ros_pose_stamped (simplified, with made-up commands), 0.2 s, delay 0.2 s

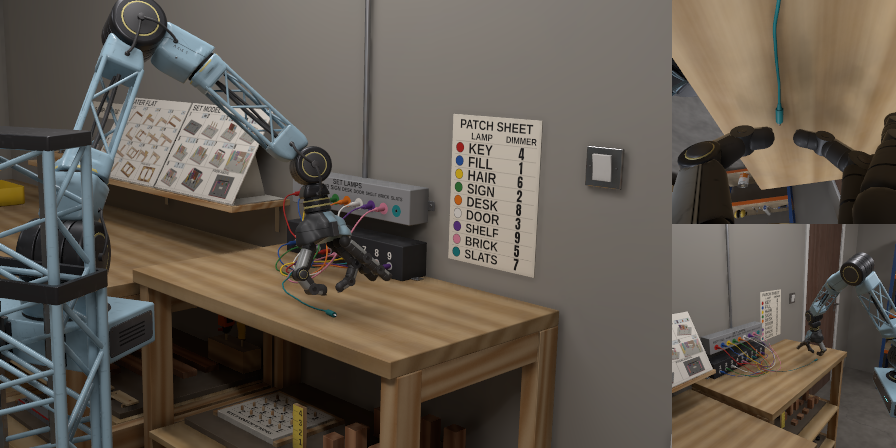R 492 -362 53, -9 -23 -97, 79 -61 7, 22, tips 0 -24 158, 30 125 156, 0 22 160, -30 125 157. Base. Camera -1297 -1089 573, 91 37 -19, 38 -93 1
pose: {position: {x: 0.4924, y: -0.3619, z: 0.0532}, orientation: {x: 0.892, y: 0.435, z: -0.089, w: 0.085}}
gripper: {position: 0.0223}
thumb: {thumb_x: 0.0000, thumb_y: -0.0239, thumb_z: 0.1577}
index: {index_x: 0.0303, index_y: 0.1252, index_z: 0.1564}
middle: {middle_x: 0.0000, middle_y: 0.0217, middle_z: 0.1602}
ring: {ring_x: -0.0303, ring_y: 0.1250, ring_z: 0.1568}
base: {forward: 0.0000, left: 0.0000, turn_left: 0.000}

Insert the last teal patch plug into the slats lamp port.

pose: {position: {x: 0.4901, y: -0.3600, z: 0.0323}, orientation: {x: 0.885, y: 0.448, z: -0.094, w: 0.086}}
thumb: {thumb_x: 0.0000, thumb_y: -0.0237, thumb_z: 0.1576}
index: {index_x: 0.0303, index_y: 0.1252, index_z: 0.1563}
middle: {middle_x: 0.0000, middle_y: 0.0224, middle_z: 0.1604}
ring: {ring_x: -0.0303, ring_y: 0.1256, ring_z: 0.1562}
base: {forward: -0.0002, left: 0.0000, turn_left: 0.000}
